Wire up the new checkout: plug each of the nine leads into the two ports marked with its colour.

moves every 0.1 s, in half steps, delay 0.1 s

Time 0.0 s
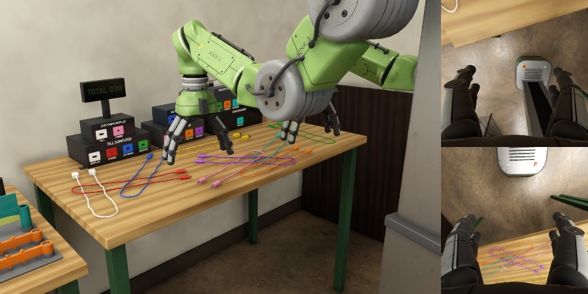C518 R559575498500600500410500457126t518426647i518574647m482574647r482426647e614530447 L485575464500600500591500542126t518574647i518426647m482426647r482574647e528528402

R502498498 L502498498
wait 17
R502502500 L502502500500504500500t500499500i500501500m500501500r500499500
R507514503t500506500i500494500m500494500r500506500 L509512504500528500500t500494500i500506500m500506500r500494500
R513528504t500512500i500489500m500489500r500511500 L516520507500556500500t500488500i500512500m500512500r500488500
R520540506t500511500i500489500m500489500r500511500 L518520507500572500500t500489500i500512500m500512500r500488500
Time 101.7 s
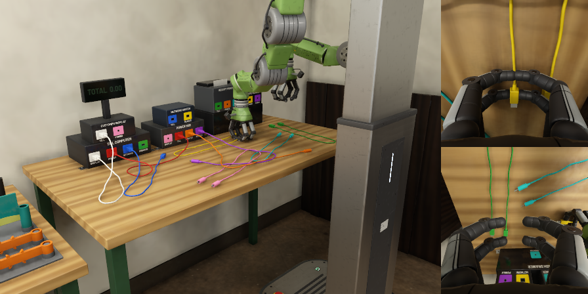C518 R569585662500600500425500434024t518480630i518520630m482520630r482480630e620532605 L519623640500600500436500577000t519505628i518497628m482487629r482513629e540541568

L500490498r500463465
L502480498
L502472498t501476479
L502468498
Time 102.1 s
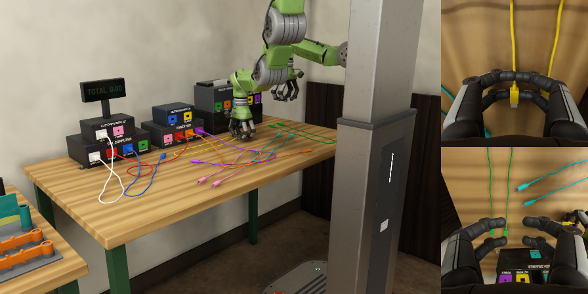C518 R569585662500600500425500434024t518480630i518520630m482520630r482480630e620532605 L519620640500600500436500577000t517505629i518496628m482487629r482513629e540541567

L500468498
L500478498t499476478i500534463r500463464
hold
hold
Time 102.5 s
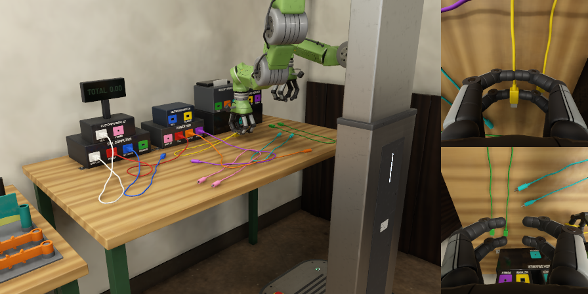C518 R569585662500600500425500434024t518480630i518520630m482520630r482480630e620532605 L519615640500600500436500577000t518505629i518496629m482487630r482513630e540540566

Lt501476477
Lt502476477
L499494494500498500500
L489474484500490500500
L476456470500476500500
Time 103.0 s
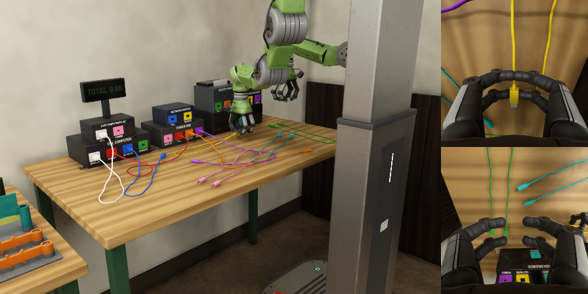C518 R569585662500600500425500434024t518480630i518520630m482520630r482480630e620532605 L519614640500600500436500577000t519505629i518496629m482487630r482513630e540540566

L460448455500450500500
L451448447500428500500
L444452446500418500500e494502471
L440460447500414500500e493500477
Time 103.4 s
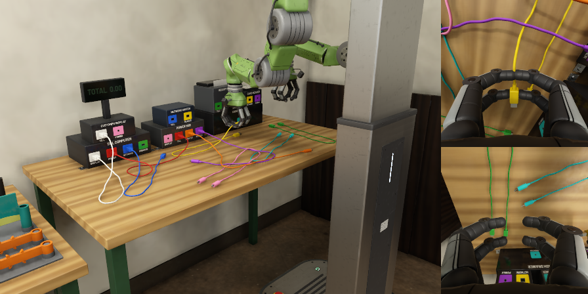C518 R569585662500600500425500434024t518480630i518520630m482520630r482480630e620532605 L511604632500600501414500551000t519504629i518496629m482487630r482513630e540540559

L438466447498414498500e490498482
L435470452498414500500
L429474461498414500500
L424480474500416500500
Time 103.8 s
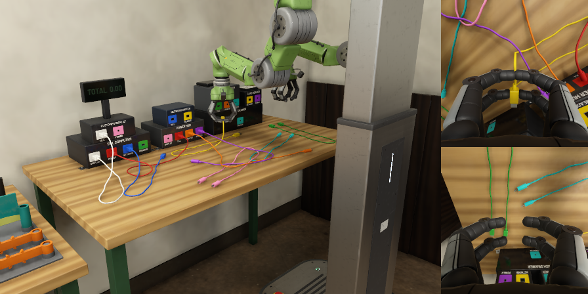C518 R569585662500600500425500434024t518480630i518520630m482520630r482480630e620532605 L498597621500600501400500490000t519504629i518496629m482487630r482513630e538540555

L420492496500424500500
L423502513498438500500
L441504520498464502500
L463504520500486502500i500535462
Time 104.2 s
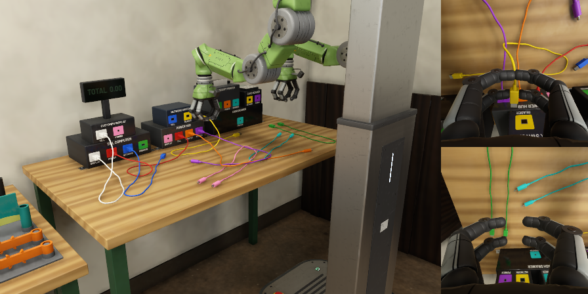C518 R569585662500600500425500434024t518480630i518520630m482520630r482480630e620532605 L481595619501600500421501439000t519504629i518496629m482487630r482513630e530537560

L484502511
R504498497 L496500501500500502500
L504498497
hold
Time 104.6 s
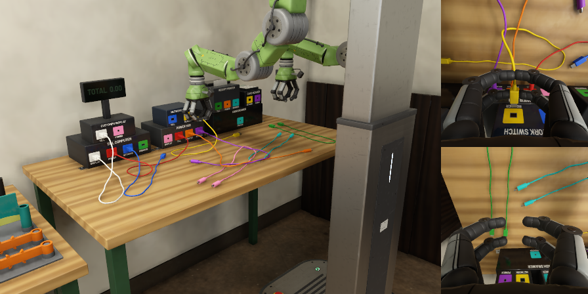C518 R568585662500600500425500434024t518480630i518520630m482520630r482480630e620532605 L476596622500600500425500434000t519504629i518496629m482487630r482513630e526535563

hold
hold
L493498507
L487498517502502498500
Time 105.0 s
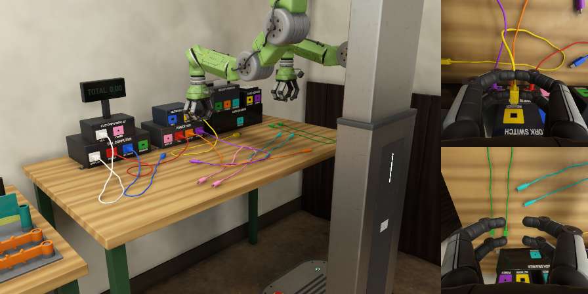C518 R569585662500600500425500434024t518480630i518520630m482520630r482480630e620532605 L476596622500600500425500434000t519504629i518496629m482487630r482513630e527535563

L485498517
L489498515
L490496512
L493498507
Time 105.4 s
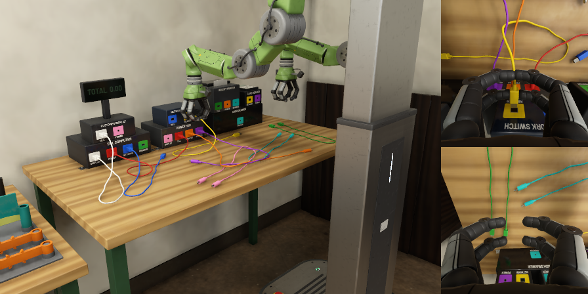C518 R569585662500600500425500434024t518480630i518520630m482520630r482480630e620532605 L473596625501600500424501435000t519504629i518496629m482487630r482513630e523534566

L497498505m500538463
L497498505
L495498505
L495496505t499476477
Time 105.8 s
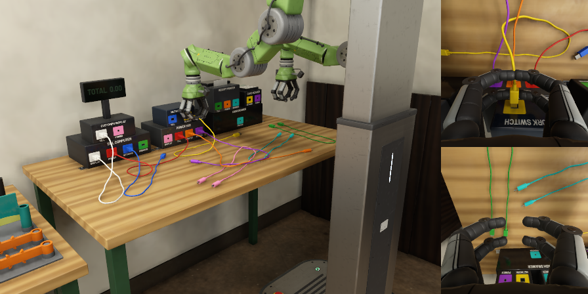C518 R569585662500600500425500434024t518480630i518520630m482520630r482480630e620532605 L472595627501600501424501435000t519504629i518495629m482487630r482513630e522533568

L495496507
L494496509r500462463
L492494512t501476477
L492494512
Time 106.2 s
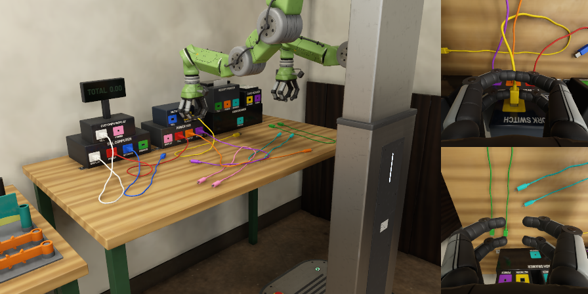C518 R569585662500600500425500434024t518480630i518520630m482520630r482480630e620532605 L471595628501600500424501435000t517504629i518496629m482487630r482513630e521532569

L491494514
L487492517
L484492520
L485492519
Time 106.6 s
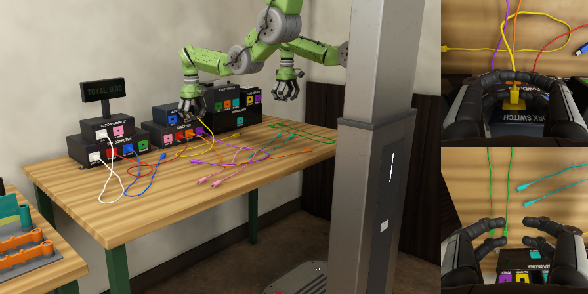C518 R569585662500600500425500434024t518480630i518520630m482520630r482480630e620532605 L470595629501600500424501435000t517504629i518496629m482487630r482513630e519531571

L487490517
Lm500538462
L494494509
L499496504
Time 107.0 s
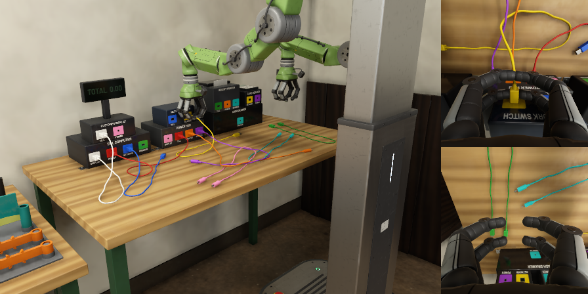C518 R569585662500600500425500434024t518480630i518520630m482520630r482480630e620532605 L469595629501600500424501435000t517504629i518496629m482487630r482513630e519531572

L500498502
hold
hold
hold
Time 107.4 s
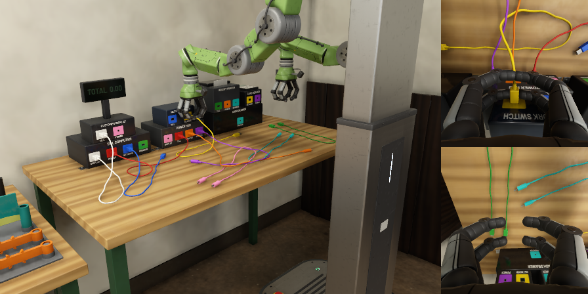C518 R568585662500600500425500434024t518480630i518520630m482520630r482480630e620532606 L470595629501600501424501434000t517504629i518496629m482487630r482513630e520531571

R494520489500512500500 Lt501479480i500532467m500535467r500465467
R487542478500528500500 Lt501492491i500517485m500522484r500478484
R484554471500552500500 Lt501510500i500493499m500501498r500499498
R484554469500572500500 Lt501516502i500483501m500492500r500508500
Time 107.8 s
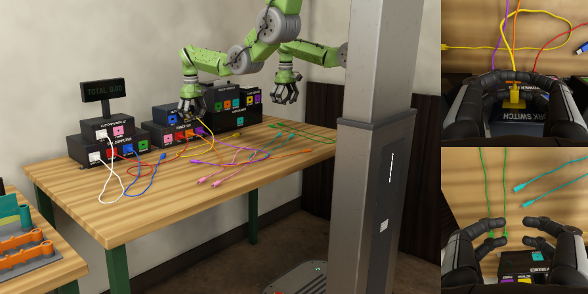C518 R567590660500600500419500442024t518480630i518520630m482520630r482480630e621533605 L470595629501600501424501434000t517505629i518496629m482487630r482513630e520531571

R484552471500580500500 Lt500517503i500479502m500490500r500509500
R484550471500582500500 Lt500511501i500484502m500490501r500509501
R484552471500582502500 Lt500503500i500494501m500496501r500504501
R483552467500576502500 L503494495t500499499i500500501r500500501
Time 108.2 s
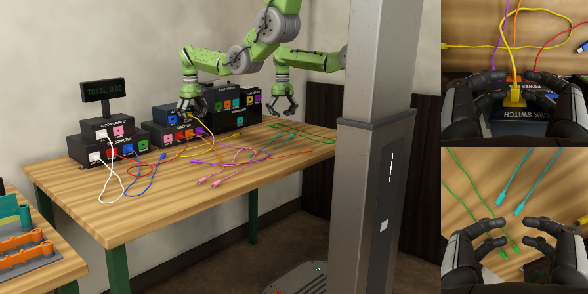C518 R563601654501600500400501494024t518480630i518520630m482520630r482480630e621534604 L469595630501600501424501435028t518523631i518478630m482479630r482521630e519531571

R484544469500554502500 L506478487t500498500i500502500m500501500
R484534473500530502500 L509464474i500502500
R491518484500514502500 L515466442m500501500
R499506494 L519478413
